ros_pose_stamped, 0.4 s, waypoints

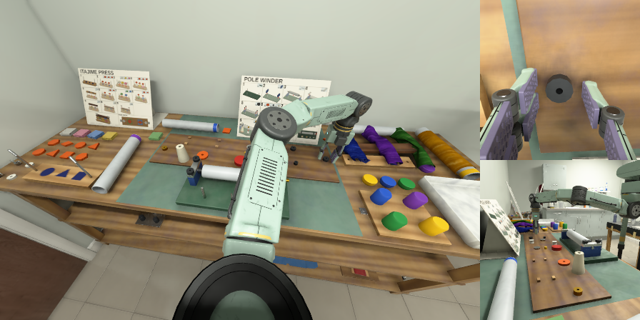R 768 -371 34, 0 0 -100, 18 98 0, 44. Base. Head 2 45. Camera 237 3 529, 71 2 -71, 3 -100 0
pose: {position: {x: 0.7676, y: -0.3707, z: 0.0336}, orientation: {x: 0.089, y: 0.996, z: 0.002, w: 0.001}}
gripper: {position: 0.0439}
base: {forward: 0.0000, left: 0.0000, turn_left: 0.000}
head: {pan: 0.032, tilt: 0.785}

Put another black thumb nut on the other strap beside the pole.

pose: {position: {x: 0.7666, y: -0.3707, z: 0.0301}, orientation: {x: 0.089, y: 0.996, z: 0.001, w: 0.001}}
base: {forward: 0.0000, left: 0.0001, turn_left: 0.000}
